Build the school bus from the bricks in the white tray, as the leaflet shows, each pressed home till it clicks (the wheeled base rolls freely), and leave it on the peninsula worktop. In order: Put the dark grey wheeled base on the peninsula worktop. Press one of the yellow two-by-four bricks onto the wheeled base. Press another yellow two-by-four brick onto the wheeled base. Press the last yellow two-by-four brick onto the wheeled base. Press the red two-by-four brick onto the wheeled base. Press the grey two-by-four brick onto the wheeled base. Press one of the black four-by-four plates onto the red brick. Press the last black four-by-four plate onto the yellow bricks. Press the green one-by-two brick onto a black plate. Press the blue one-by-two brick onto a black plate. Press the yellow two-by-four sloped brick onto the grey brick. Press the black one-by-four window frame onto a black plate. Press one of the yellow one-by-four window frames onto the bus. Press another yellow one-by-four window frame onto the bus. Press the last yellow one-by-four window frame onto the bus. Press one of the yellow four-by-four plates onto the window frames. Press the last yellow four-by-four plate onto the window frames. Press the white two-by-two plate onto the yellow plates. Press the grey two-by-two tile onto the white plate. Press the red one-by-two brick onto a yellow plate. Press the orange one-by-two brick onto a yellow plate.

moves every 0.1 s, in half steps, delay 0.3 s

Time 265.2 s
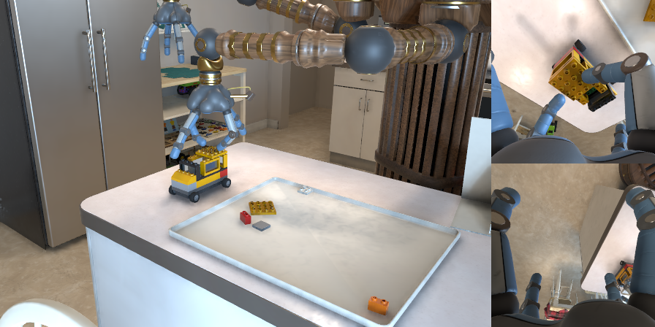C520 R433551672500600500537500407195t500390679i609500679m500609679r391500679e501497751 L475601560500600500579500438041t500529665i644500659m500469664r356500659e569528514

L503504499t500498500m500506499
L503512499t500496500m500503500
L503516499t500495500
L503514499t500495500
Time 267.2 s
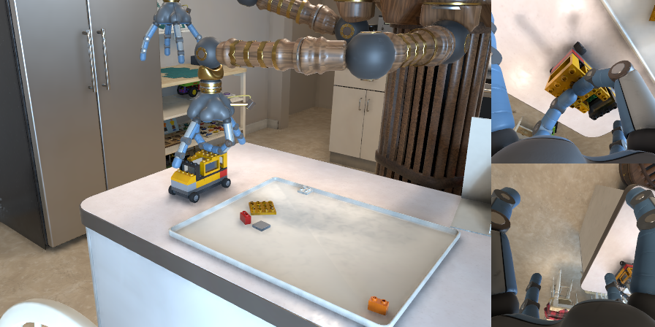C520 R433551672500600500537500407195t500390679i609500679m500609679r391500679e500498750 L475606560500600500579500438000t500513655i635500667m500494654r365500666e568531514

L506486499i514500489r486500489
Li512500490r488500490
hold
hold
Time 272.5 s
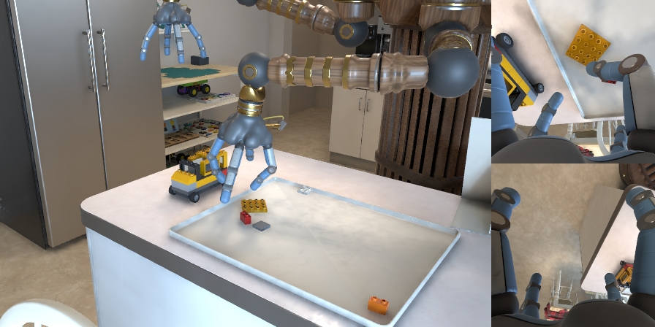C520 R433551672500600500537500407195t500390679i609500679m500609679r391500679e501498751 L494610521487599503596514477063t500542677i643500660m500460676r355500658e605535492

L511502502498534496500i503500497r497500497e487494506
L509500504498534496500m500499500
L511500502498536496500i503500497r496500496
L512502500498536496500
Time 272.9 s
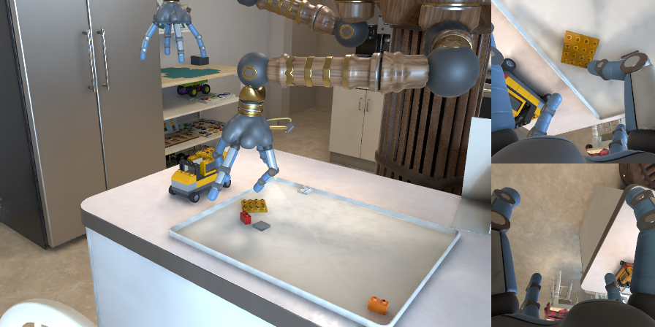C520 R433551672500600500537500407195t500390679i609500679m500609679r391500679e501497751 L497610521491599505586511451068t500544677i641500662m500456677r357500660e605535492

L512498500497536498500i503500497
L511498502497536498500i503500497
L511498502497536498500i503500497e485494505
L511500502497536498500e485492505
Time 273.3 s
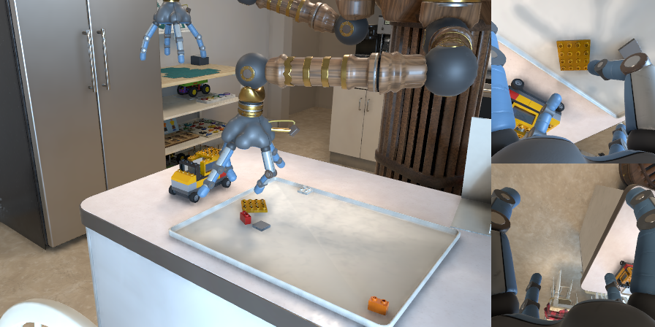C520 R433551672500600500537500407195t500390679i609500679m500609679r391500679e500496751 L499611521494600506572508431069t500544677i639500663m500456677r357500660e604535492

L513500502497534498500i505500496
L513500502497534498500i506500495
L512500503497536498500
L511500502496536499500i505500496
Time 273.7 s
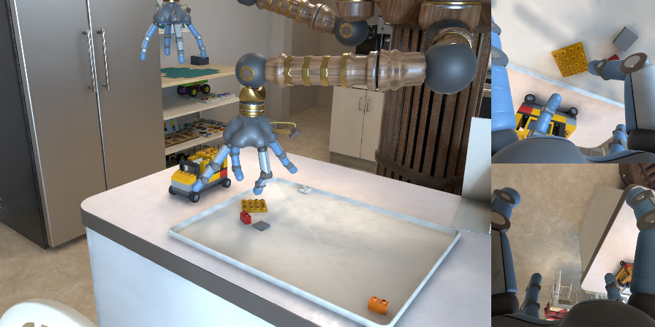C520 R433551672500600500537500407195t500390679i609500679m500609679r391500679e501497751 L501611522497600504550505413069t500544677i637500665m500456677r357500660e604533492

L511500502496534499500i505500496e491494503
L509500501496526499500i505500496
L506498502497518501500i504500496
L506500502
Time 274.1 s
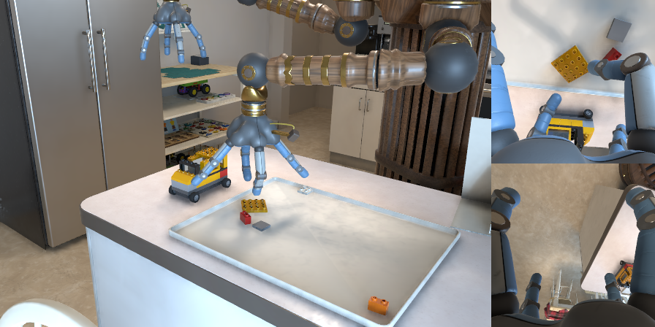C520 R433551672500600500537500407195t500390679i609500679m500609679r391500679e501497751 L503611522499600502521502402069t500544677i641500662m500456677r357500660e604533492

L504498501500502500500i503500497
L502498501i503500497
hold
L502502501
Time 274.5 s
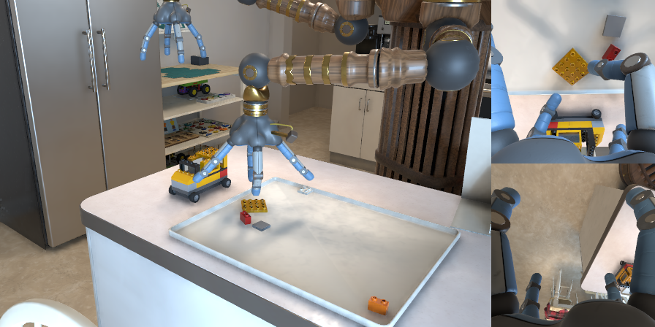C520 R433551672500600500537500407195t500390679i609500679m500609679r391500679e500496751 L504612522500600500510500400069t500544677i642500661m500456677r357500660e605532492

L503520502500502500500i503500497
L503538502500504500500
L502548504i503500497
L503548502500502500500i503500497
L502540501i503500497e492520505
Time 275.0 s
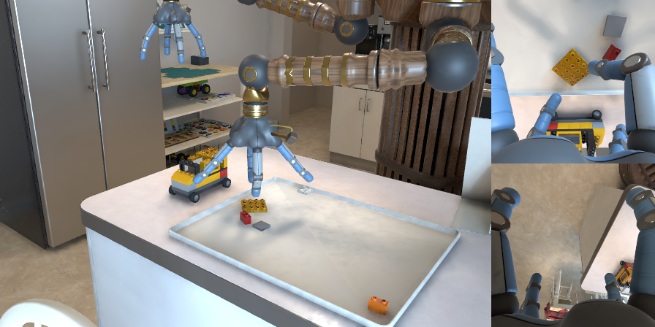C520 R433551672500600500537500407195t500390679i609500679m500609679r391500679e500496751 L504613522500600500509500400069t500544677i641500662m500456677r357500660e604533492

L502528501t500497496i506500494m500502496r497500497
L502516501t500495493i507500494m500505493
L502508501t500495494
L502506501t500495494m500505493
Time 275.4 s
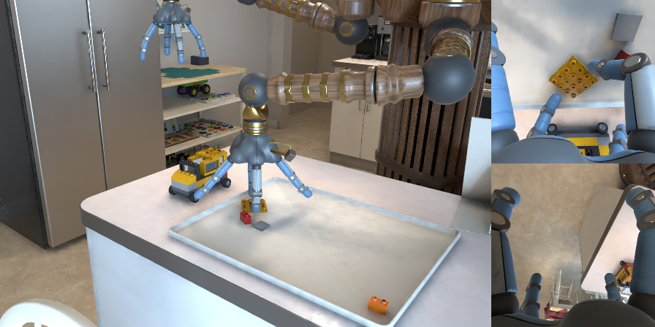C520 R433551672500600500537500407195t500390679i609500679m500609679r391500679e500496751 L504623522500600500507500400069t500544677i639500663m500456677r357500660e604539493

L503506499t500495493m500505493
Lt500497498m500501500
Lt500499502i499500501m500503501r498500498
L502498501i495500505m500505501r502500501
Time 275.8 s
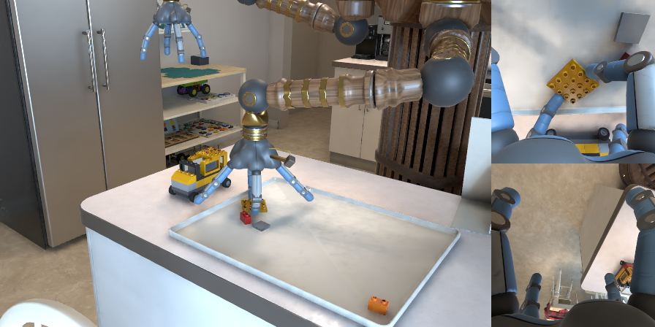C520 R433551672500600500537500407195t500390679i609500679m500609679r391500679e501496751 L504627522500600500507500400059t500539670i645500659m500461670r358500661e604540493

Lt500499501i492500507r504500503
L502500501t500497498i492500506m500505497r504500503
L503498499t500496497i494500505r501500501
Li495500504r499500500
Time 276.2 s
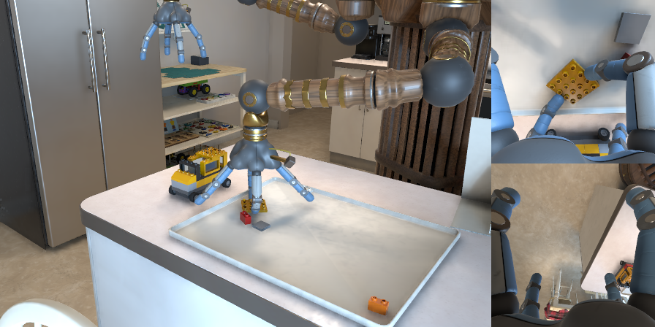C520 R433551672500600500537500407195t500390679i609500679m500609679r391500679e501497751 L504627522500600500507500400055t500537669i645500658m500463668r359500662e604541493

L503496499i495500504m500505497
Lt500497499i497500502m500507497r501500500
L502494501t500497498i497500502m500506497r505500504
Lt500496497i498500501r508500505
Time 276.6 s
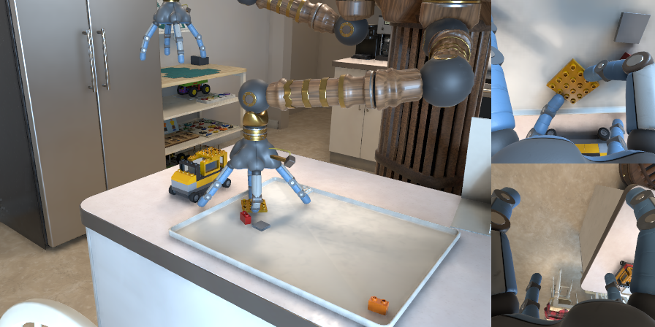C520 R433551672500600500537500407195t500390679i609500679m500609679r391500679e500497751 L504627522500600500507500400052t500535667i636500666m500464668r366500668e604540493

L502494501t500495497i499500500r508500505
hold
Li503500498r505500502
hold
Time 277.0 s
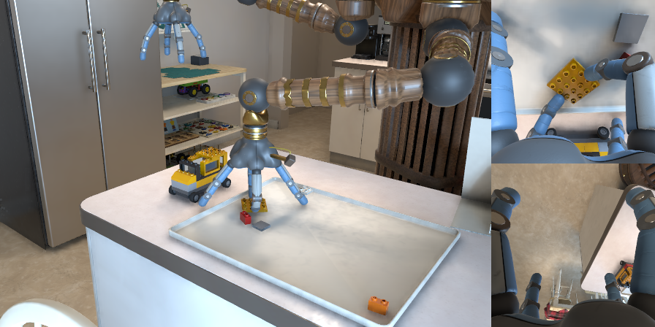C520 R433551672500600500537500407195t500390679i609500679m500609679r391500679e501497751 L504626522500600500507500400052t500536668i629500671m500464667r369500669e604540493

Lr505500502
Lr506500503
L502490501
L502482501
L502478501
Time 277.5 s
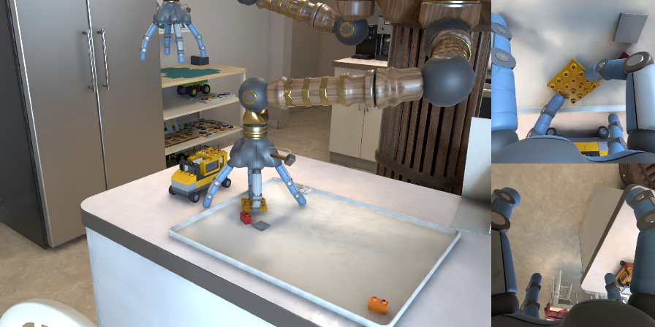C520 R433551672500600500537500407195t500390679i609500679m500609679r391500679e501496751 L504626522500600500507500400053t500536667i626500673m500464667r380500675e604540493

L503476502
L503460502e492478502
L502440501e496466499
L502416501e496454499
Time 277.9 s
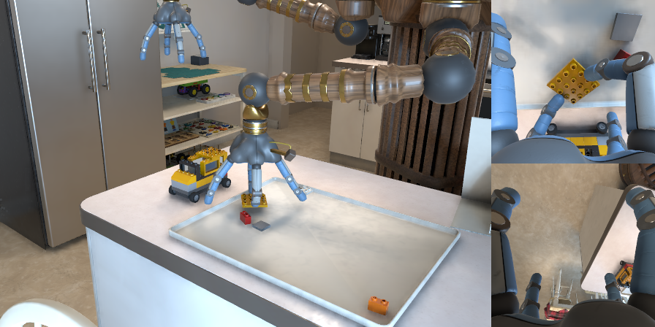C520 R433551672500600500537500407195t500390679i609500679m500609679r391500679e501496751 L504623522500600500507500400053t500536667i626500673m500464667r384500677e604539492

L501400503500498500500e492454502
L485402509500490500500e477454509
L468428520500480500500e454462520
L452462533499472497500
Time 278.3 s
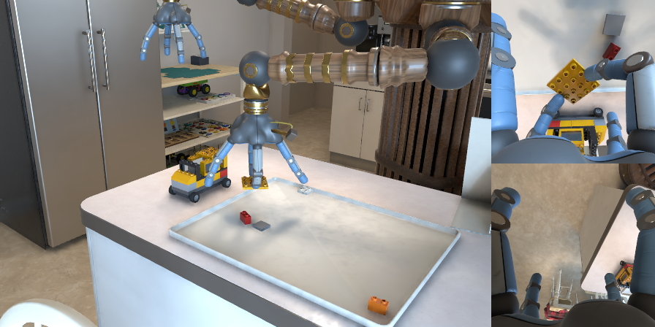C520 R433551672500600500537500407195t500390679i609500679m500609679r391500679e501497751 L504607522500600500507500400053t500536667i626500673m500464667r384500677e605531492

L440488537498466499500
L438500541498464499500
L441504540500462500500e426500540
L441502540499462502500
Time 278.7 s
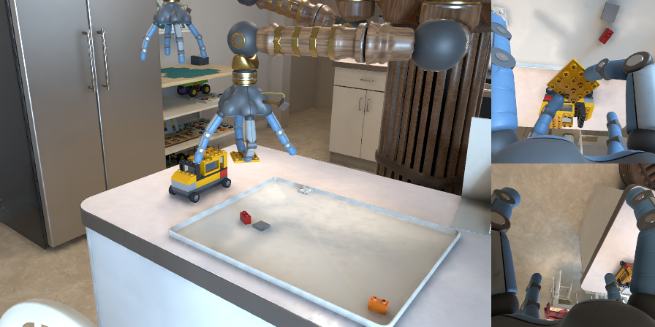C520 R433551672500600500537500407195t500390679i609500679m500609679r391500679e501497751 L496594527500600500524500403053t500536667i626500673m500464667r384500677e598523495

L441500540499464502500
L441500540499464502500
L439502539497464501500
L442504538497464501500e432502556
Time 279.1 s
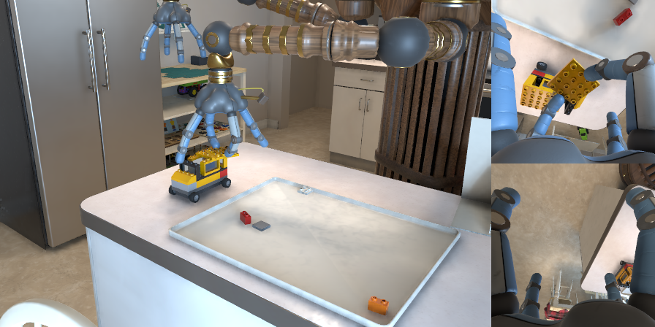C520 R433551672500600500537500407195t500390679i609500679m500609679r391500679e501496751 L482595536501600499551499414053t500536667i626500673m500464667r384500677e583522503

L447508534499468502500
L464516522499478502500
L482524512499488502500
L495516504501494503500
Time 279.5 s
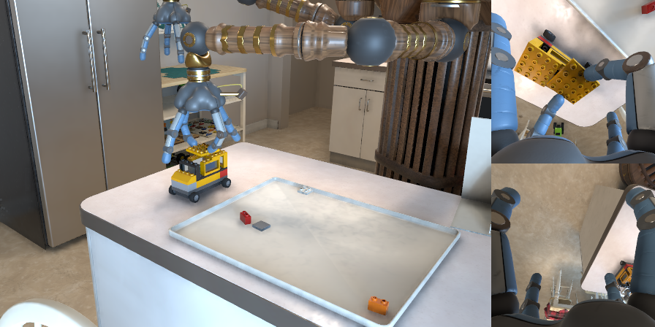C520 R433551672500600500537500407195t500390679i609500679m500609679r391500679e501496751 L468596545502600498573497432053t500536667i626500673m500464667r384500677e569523514

hold
hold
L503498499
hold
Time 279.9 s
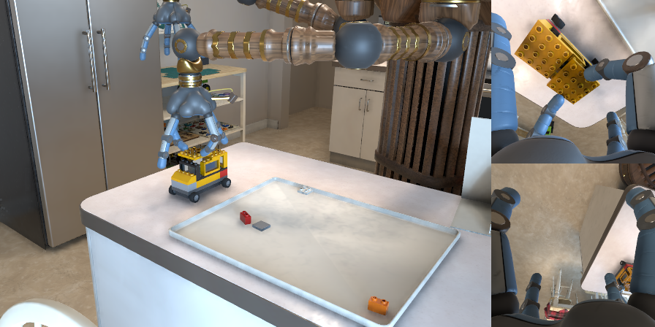C520 R433551672500600500537500407195t500390679i609500679m500609679r391500679e501496751 L464600547502600499579498439053t500536667i626500673m500464667r384500677e563525519

hold
hold
hold
hold
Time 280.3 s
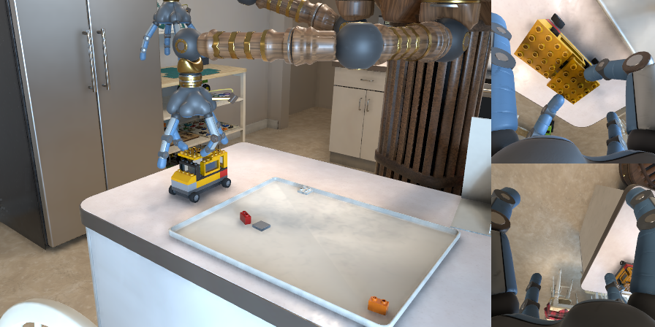C520 R433551672500600500537500407195t500390679i609500679m500609679r391500679e501496751 L464600547502600499579498439053t500536667i626500673m500464667r384500677e563526519

hold
L506498499
hold
L504498498
hold
Lt500494496i503500498m500505498r501500500
L504500501
L504506501
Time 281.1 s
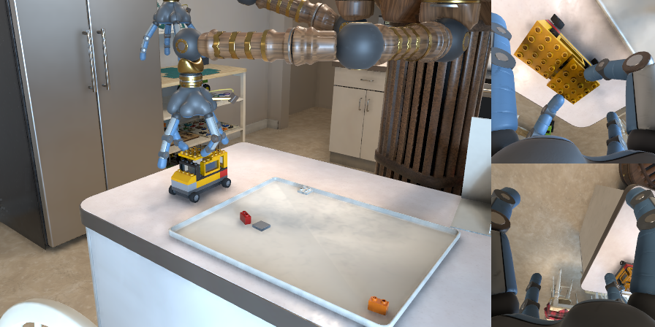C520 R433551672500600500537500407195t500390679i609500679m500609679r391500679e501496751 L464600547502600499579498439053t500536667i626500673m500464667r384500677e564526518

L504512501
L504510501
L504506501
Lt500496498m500507497
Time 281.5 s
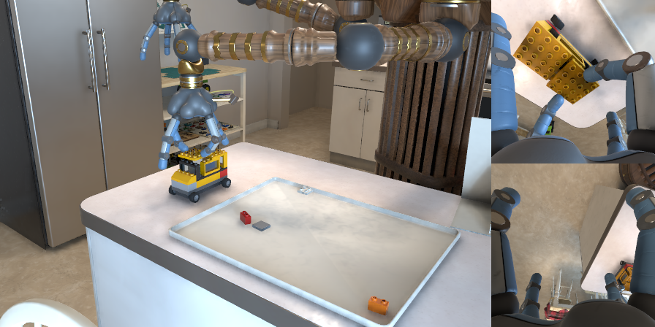C520 R433551672500600500537500407195t500390679i609500679m500609679r391500679e501496751 L464601547502600499579498439053t500535666i626500673m500463668r385500677e564526518

hold
L503498499
hold
hold
L502500501
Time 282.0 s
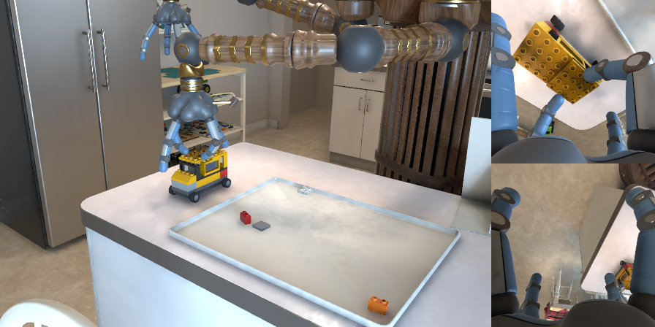C520 R433551672500600500537500407195t500390679i609500679m500609679r391500679e501496751 L464602547502600499579498439053t500535666i626500673m500463668r385500677e564527518

hold
L504502501
hold
hold
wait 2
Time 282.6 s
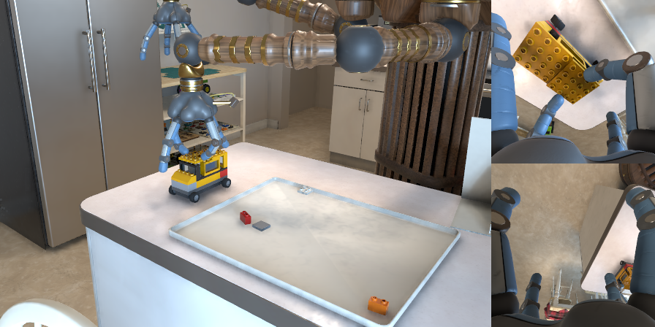C520 R433551672500600500537500407195t500390679i609500679m500609679r391500679e501496751 L464603548502600499579498439053t500535667i626500673m500463668r385500677e564527518

hold
hold
L504496498
L504494498
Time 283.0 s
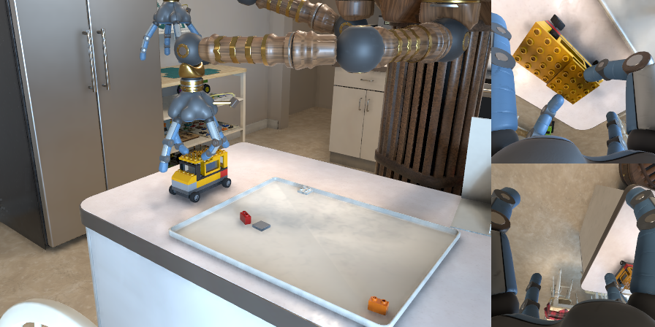C520 R433551672500600500537500407195t500390679i609500679m500609679r391500679e501496751 L464603548502600499579498439053t500535667i626500673m500463667r385500677e564528518

L503494499
hold
hold
hold
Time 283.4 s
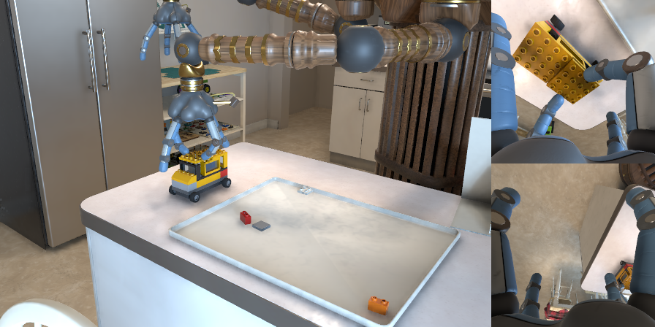C520 R433551672500600500537500407195t500390679i609500679m500609679r391500679e501496751 L464602548502600499579498439053t500535667i626500673m500463668r385500677e564527518

hold
L504496498502500501500
L505496496502500504500
L504498498502500504500
L504502498
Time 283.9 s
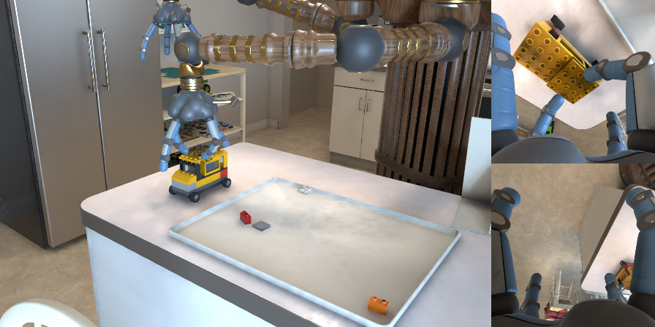C520 R433551672500600500537500407195t500390679i609500679m500609679r391500679e501496751 L464602548502600499579498439053t500535667i626500673m500463668r385500677e564527518

hold
L503500502
L503500502
hold
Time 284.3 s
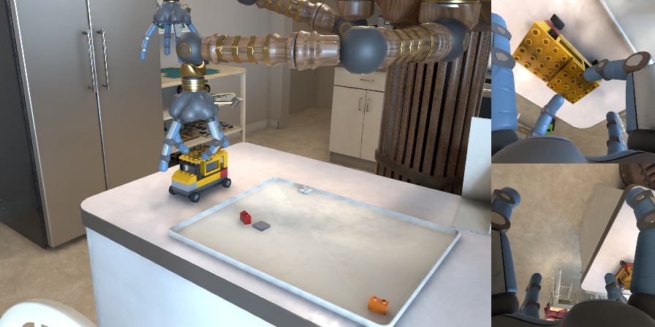C520 R433551672500600500537500407195t500390679i609500679m500609679r391500679e501496751 L465602547500600500579500439053t500535667i626500673m500463668r385500677e565528517

hold
hold
L503500499
L503502499e493500507
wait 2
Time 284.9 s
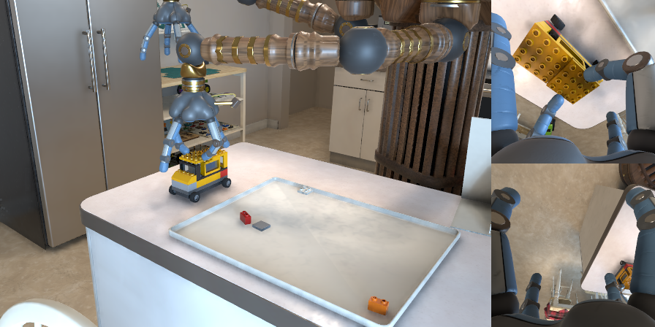C520 R433551672500600500537500407195t500390679i609500679m500609679r391500679e501496751 L465603548500600500579500439053t500535667i626500673m500463668r385500677e565528517

hold
hold
hold
hold
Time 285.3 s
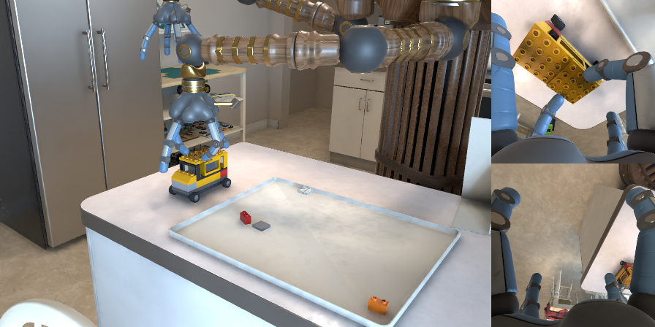C520 R433551672500600500537500407195t500390679i609500679m500609679r391500679e501496751 L465603548500600500579500439053t500535667i626500673m500463668r385500677e565527517

Lt500497498m500507496
hold
hold
L503504499t500494497i505500497m500510495r497500499
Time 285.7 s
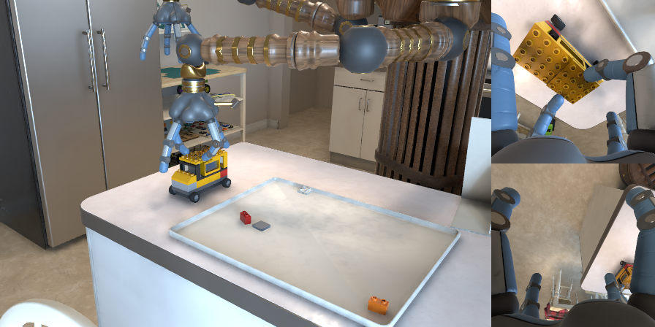C520 R433551672500600500537500407195t500390679i609500679m500609679r391500679e501496751 L465603548500600500579500439053t500535667i626500673m500463668r385500677e565527517

L503506499t500487493i507500495m500520489r493500497
L504502501t500480488m500530481r494500497
L503500499t500483490i502500499m500525485r499500499
L504498498t500494497i498500501m500509496r503500501
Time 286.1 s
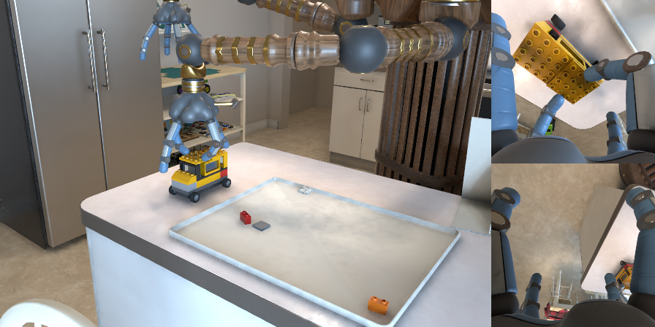C520 R433551672500600500537500407195t500390679i609500679m500609679r391500679e501496751 L464603548500600500579500439053t500536666i627500673m500464667r384500677e565528517

L504496498t500501501i496500503m500499501r503500502
L504494498t500502502i497500502m500498502
L503492499t500502502m500497503
L504488501t500502503i501500499m500497504r497500499
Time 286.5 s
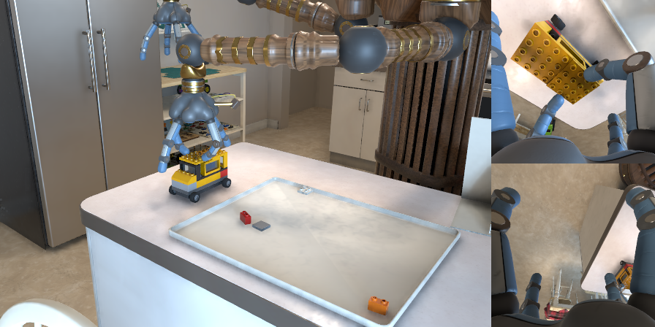C520 R433551672500600500537500407195t500390679i609500679m500609679r391500679e500496751 L465603548500600500579500438053t500536667i631500669m500463667r381500675e565528517

L504488501t500500502i519500485m500503496r472500481
L503488499t500492494m500510492
L503492499t500487492m500512493
L503498499t500490494m500511497
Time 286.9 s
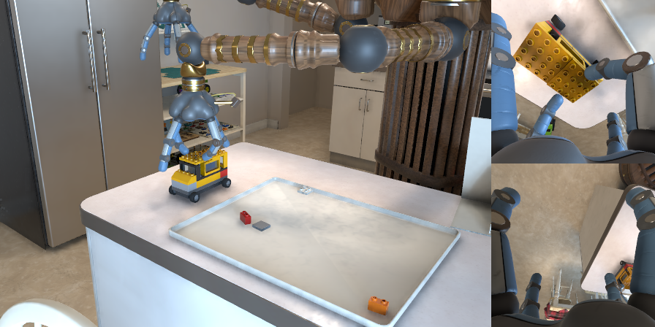C520 R433551672500600500537500407195t500390679i609500679m500609679r391500679e501496751 L465602548500600500579500439058t500538669i626500673m500461670r381500676e565527517

L503502499t500496498m500511499
L503502499m500511500
L504502501t500499500m500505500
L504506501t500498500m500505500
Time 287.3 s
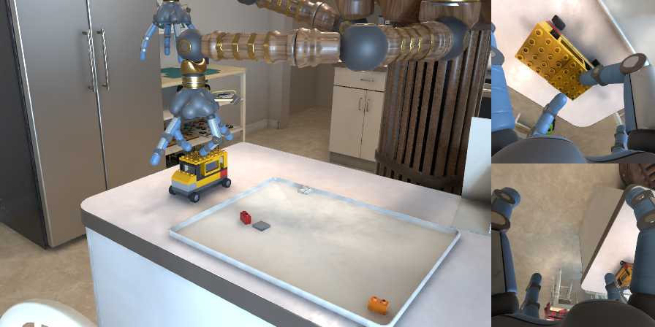C520 R433551672500600500537500407195t500390679i609500679m500609679r391500679e501496751 L465600547500600500579500439034t500526663i641500662m500472663r355500658e565526517

L503512499t500495500
L503514499t500495500
L503514499t500495500
L503516499t500495501
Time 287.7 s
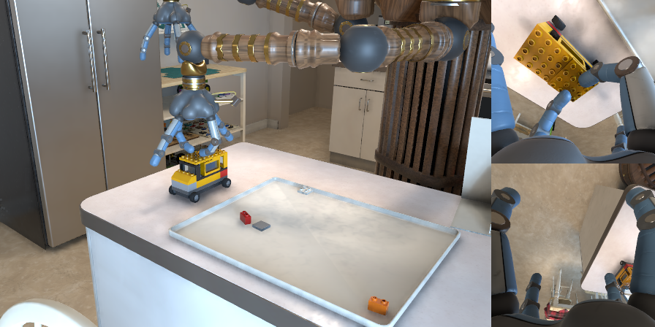C520 R433551672500600500537500407195t500390679i609500679m500609679r391500679e501496751 L465602548500600500579500439024t500525663i641500662m500481663r355500658e565527517

L503520499t500499500m500502500e490508508
L503524499t500499499i502500498m500503498r504500503
L502526501i501500499r506500505
L502530501i499500500m500500501
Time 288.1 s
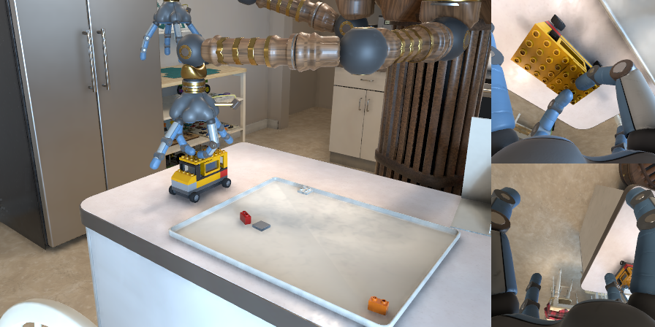C520 R433551672500600500537500407195t500390679i609500679m500609679r391500679e500496751 L465603548500600500579500439014t500519662i641500662m500485661r355500658e565528517

L502532501r504500504
L503532499i501500499m500498504r505500504
L502536501t500502505m500498504r506500504
L502536501t500502505m500498504r504500503
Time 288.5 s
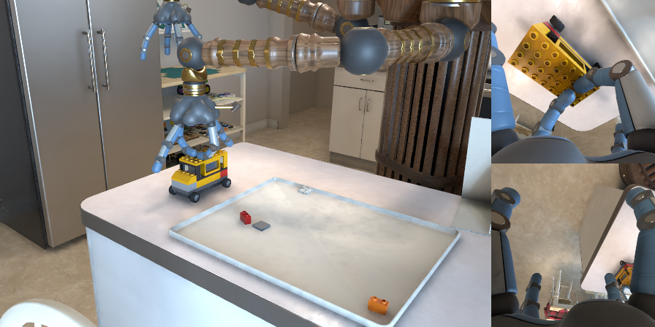C520 R433551672500600500537500407195t500390679i609500679m500609679r391500679e500496751 L465605547500600500579500439004t500515656i639500664m500491656r359500662e565529517

L502532501t500502506i503500497m500498505r503500502
L502518501i503500498m500497505
L501502503t500503507i503500498m500496505r503500502
L501494503t500502505i502500498m500496503r504500502
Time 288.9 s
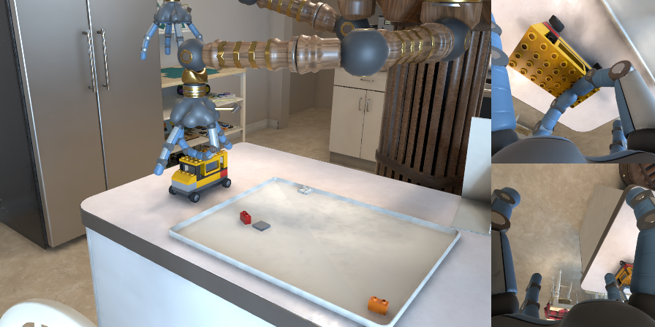C520 R434551672500600500537500407195t500390679i609500679m500609679r391500679e500497751 L465606547500600500579500439000t500513653i636500666m500495653r365500666e565530517

L502486504t500501504i499500501m500497502r506500504
L505482503t500501503i496500503m500497502r508500505
L504480501t500505506i510500492m500489507r484500488
L504486501t500505505i508500493r482500487
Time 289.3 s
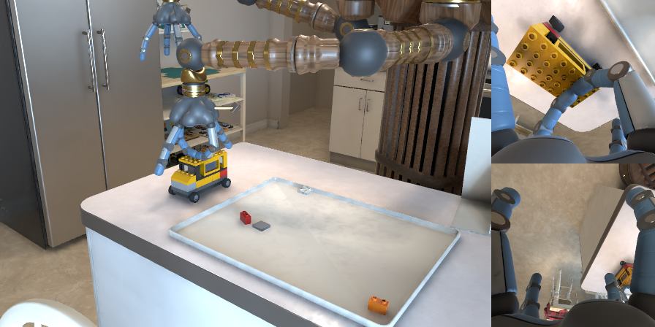C520 R433551672500600500537500407195t500390679i609500679m500609679r391500679e500497751 L465605547500600500579500439000t500513656i636500666m500494655r369500668e565529517

L503494499t500503503i507500494
Lt500501500i505500496r494500495e489496510
hold
hold
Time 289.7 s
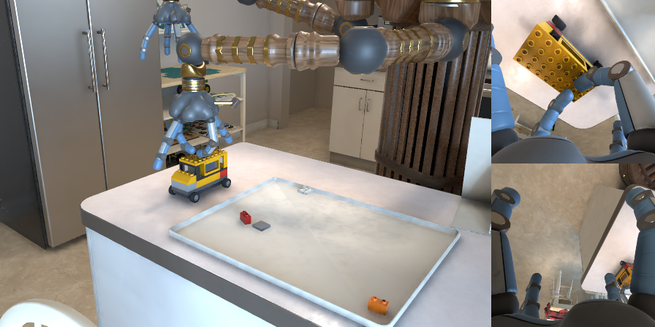C520 R433551673500600500537500407195t500390679i609500679m500609679r391500679e501496751 L465602548500600500579500438014t500517663i641500662m500484661r360500662e565528517

L504474501
L513452499t500503500m500497500
L548458500500502500500t500508500m500492500
L585476501t500512500m500488500e554488454
